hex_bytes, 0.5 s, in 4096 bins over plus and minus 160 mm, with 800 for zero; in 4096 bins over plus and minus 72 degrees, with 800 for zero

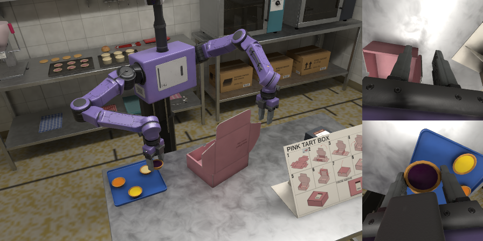R -173 870 1010, 0 100 0, -59 0 -81, 62. L 353 758 1164, 0 100 0, 59 0 -81, 38. Base. Camera 1838, -4 54 84, 100 7 0

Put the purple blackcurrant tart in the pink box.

BE23888008007FB93E588800800800800800800983800800800
